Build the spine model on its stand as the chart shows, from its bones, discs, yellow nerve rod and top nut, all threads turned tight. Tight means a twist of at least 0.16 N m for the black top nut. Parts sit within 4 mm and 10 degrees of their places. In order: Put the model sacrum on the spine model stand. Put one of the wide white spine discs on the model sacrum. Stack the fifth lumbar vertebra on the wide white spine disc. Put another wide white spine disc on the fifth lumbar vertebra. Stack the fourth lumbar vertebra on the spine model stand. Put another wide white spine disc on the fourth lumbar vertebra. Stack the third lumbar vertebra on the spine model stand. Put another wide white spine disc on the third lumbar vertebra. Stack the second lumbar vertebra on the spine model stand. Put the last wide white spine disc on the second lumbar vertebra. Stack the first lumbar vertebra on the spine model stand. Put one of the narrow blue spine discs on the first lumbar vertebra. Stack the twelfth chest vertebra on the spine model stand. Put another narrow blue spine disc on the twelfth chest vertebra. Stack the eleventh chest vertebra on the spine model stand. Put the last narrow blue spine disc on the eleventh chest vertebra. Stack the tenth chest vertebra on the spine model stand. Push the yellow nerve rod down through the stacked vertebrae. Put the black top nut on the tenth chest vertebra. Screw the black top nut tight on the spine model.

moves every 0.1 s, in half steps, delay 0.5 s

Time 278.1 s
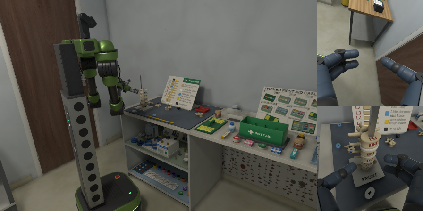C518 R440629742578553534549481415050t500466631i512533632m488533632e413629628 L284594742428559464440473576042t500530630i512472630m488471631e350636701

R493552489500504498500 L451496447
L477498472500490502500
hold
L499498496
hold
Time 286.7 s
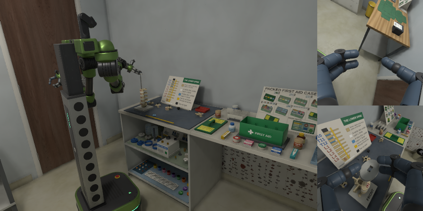C518 R455585748586547479487480403031t500474630i512520630m488524631e411595666 L257594713446559440416472547042t500530630i512472630m488471631e338634700

R500512498
R500512498
R499512496
R499512496
R499512496
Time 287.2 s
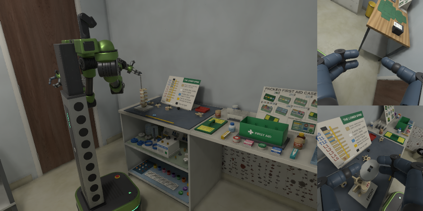C518 R455587748586547479487481403031t500474630i512520630m488524631e411597665 L257594713446559440416472547042t500530630i512472630m488471631e338634700

R499510496
hold
hold
hold
R499514496
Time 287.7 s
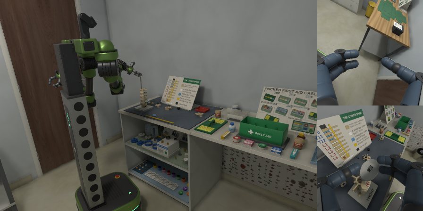C518 R455590748586547479487480403031t500474630i512520630m488523631e411598664 L257594713446559440416472547042t500530630i512472630m488471631e338634700

R499530496
R499552496
R499568496
R499580496
R499584496
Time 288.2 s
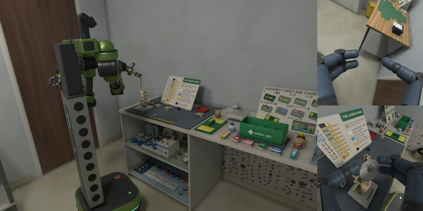C518 R455592748586547479487481403031t500474630i512520630m488523631e411598664 L257594713446559440416472547042t500530630i512472630m488471631e338634700

R499582496
R499576496
R499562496
R499548496
R499532496t500503499
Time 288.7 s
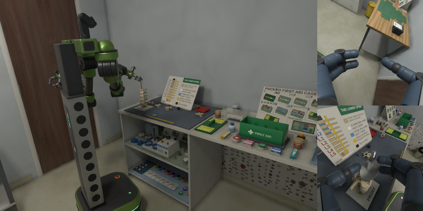C518 R455603748586547479487480403031t500474630i512520630m488523631e411602661 L257594713446559440416472547042t500530630i512472630m488471631e338634700

R499520496
R499510496
hold
hold
hold
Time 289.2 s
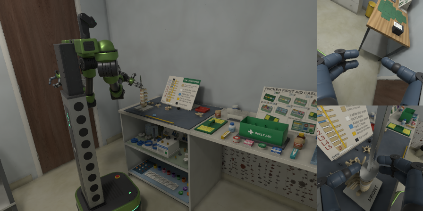C518 R455617748586547479487480403031t500474630i512520630m488523631e411606658 L257594713446559440416472547042t500530630i512472630m488471631e338634700

Rt500502500m500497499
Rt500501500m500499500
Rt500499500i500501500m500501500
Rt500498500i500503500m500502500
Rt500497500i500504500m500504500
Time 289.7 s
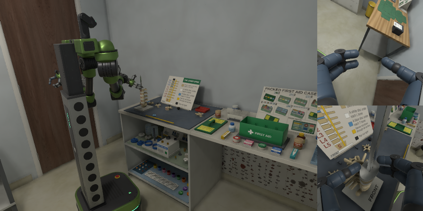C518 R455620748586547479487481403031t500474630i512520630m488523631e411607657 L257594713446559440416472547042t500530630i512472630m488471631e338634700

Rt500496500i500505500m500505500
Rt500491504i500512503m500509503
Rt500494503i500510504
Rt500496502i500508503
hold
hold
